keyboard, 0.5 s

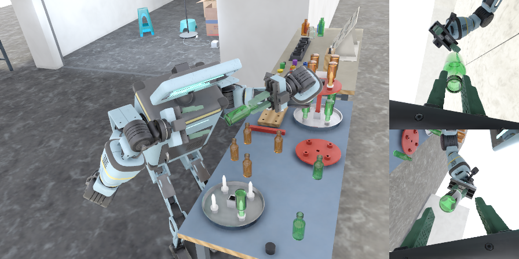R -33 526 865, 86 14 49, -17 -82 54, 66. L 132 528 922, -86 13 -49, 11 99 6, 22. Base. Camera 995, -6 54 84, 99 11 0

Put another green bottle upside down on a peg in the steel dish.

R> d12 r10 w9 i2 l7 L> a27 r11 w18 k3 j6 x22
